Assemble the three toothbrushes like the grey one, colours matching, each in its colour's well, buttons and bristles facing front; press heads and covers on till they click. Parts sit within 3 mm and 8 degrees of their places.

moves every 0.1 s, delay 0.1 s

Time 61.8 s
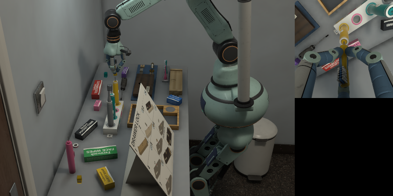C532 R457713665498600500409499459006t500490646i509506647m490505647e536615674

R500504501501491503500
R500505500500494502500
R500506500500497501500
R500507500
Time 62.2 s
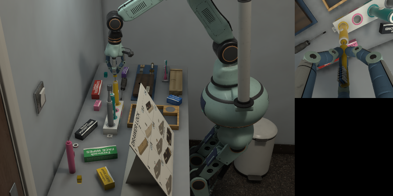C532 R457715665496600501412497452006t500490646i509506647m490505647e537615674

R500510500
R500513500
R500515501
R501518501
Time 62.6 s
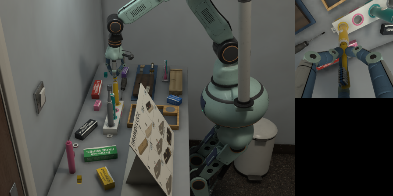C532 R457719665496600501412496452006t500490645i510506647m490506647e535616674

R500517500
R501520500i483490489m518490489
R500519500
R500512500
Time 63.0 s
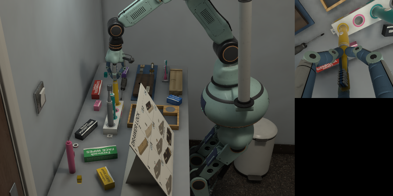C532 R457722665495600501412496452006t500490645i509505646m489506646e534617674

R500508500
R500504500
R500501500
R500500500
R500500501
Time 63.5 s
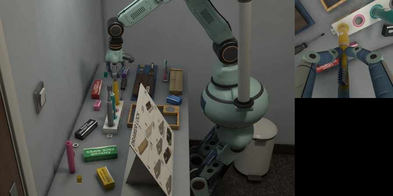C532 R457721665496600501412496452006t500490645i509505646m489505647e535616674

hold
R500500500
hold
Rt500509496i487493493m514493493
Rt500503499i496498498m505497498
Rt500499500i501500500m499500500
Rt500497500i503501500m497501500
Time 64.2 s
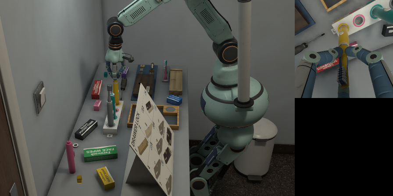C532 R457721665496600501412497452009t500488646i511506647m488506647e535616674

Rt500495499i504502499m496502499
Rt500484500i513508499m487508499
Rt500486500i512507500m489507499
Rt500491501i508505501m493505500
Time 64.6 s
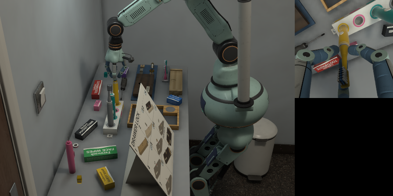C532 R457721665496600501412497452032t500475646i520511646m479511646e534616674

hold
hold
R500498500
R500489500
R500478500
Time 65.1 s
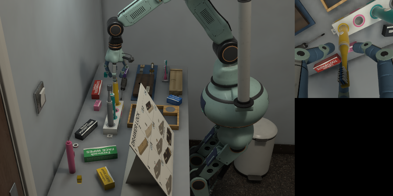C532 R457721665496600501412497452038t500473647i523513647m477513646e535616674

R499464499
R499456500
R502458503500505500500
R506466509500511499500
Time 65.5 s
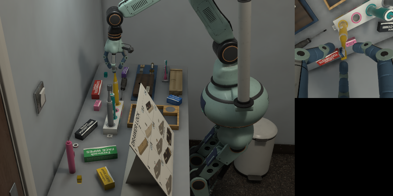C532 R457704665496600501412496453038t500473647i523513647m477513646e541612675

R515479522500517499500
R524491535500523499500
R532502544500530499500
R534510548500536499500
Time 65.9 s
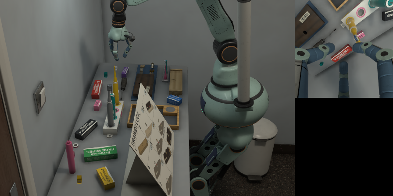C532 R465697677497600501402497481038t500473647i523513647m477513646e551607679

R534515549500539499500
R534516548501540499500
R534516547501541499500
R533516545500541500500
